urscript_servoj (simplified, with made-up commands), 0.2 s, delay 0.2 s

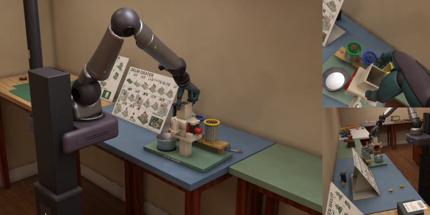R joints 81 37 64 116 -21 18 -13, 485 -126 1138, -2 15 -99, 100 7 -1, 61, tips 15 9 125, 24 84 126, 6 85 126, -10 41 63, -21 39 57. Torso joints 851. Base. Camera -870 -1382 1759, 66 68 -32, 72 -69 0
servoj([1.4139, 0.6433, 1.1201, 2.0244, -0.3726, 0.3169, -0.2263])
rq_move(94)
set_thumb([0.015, 0.009, 0.125])
set_index([0.024, 0.084, 0.126])
set_middle([0.006, 0.085, 0.126])
set_ring([-0.010, 0.041, 0.063])
set_little([-0.021, 0.039, 0.057])
set_torso([0.851])
set_base([0.000, 0.000, 0.0000])

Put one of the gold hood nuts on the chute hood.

servoj([1.4713, 0.6218, 1.1893, 2.0006, -0.3436, 0.3824, -0.2411])
set_ring([-0.010, 0.041, 0.066])
set_little([-0.021, 0.039, 0.059])
set_base([0.000, 0.000, -0.0001])
